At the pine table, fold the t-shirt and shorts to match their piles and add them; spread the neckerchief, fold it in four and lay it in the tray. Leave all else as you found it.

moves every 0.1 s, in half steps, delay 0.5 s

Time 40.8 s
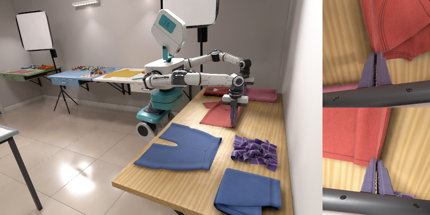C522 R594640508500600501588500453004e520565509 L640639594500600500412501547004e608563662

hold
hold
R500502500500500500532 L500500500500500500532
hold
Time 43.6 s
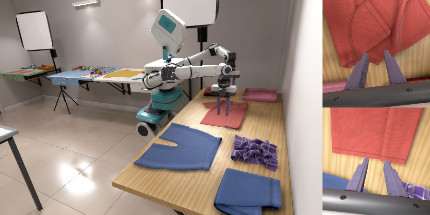C522 R577625518500600499588500453036e502555502 L612624601501600499412502547036e605551677

R457522525e475498494 L433526513
R460526524500500502497e477504493 L437530514501502502500
R464524522e483506494 L444528512
R469522518 L453526508500502500500
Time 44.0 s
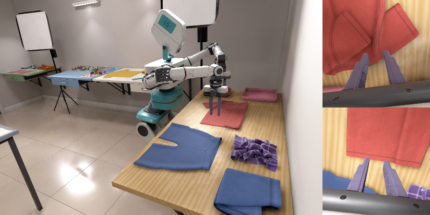C522 R567628524500600500588500453033e495556500 L597627605501600499412501547036e605549679

R478518513 L466520506
R485514511 L476514505
L487508501
R498502501 L496502501
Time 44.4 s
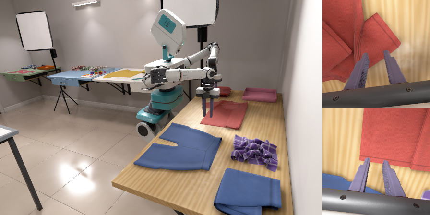C522 R559632528500600500588500453030e491557498 L584632607501600500412501548036e604549678

hold
hold
R500508500 L502508499500500500497
R500516498 L504516499500500500496
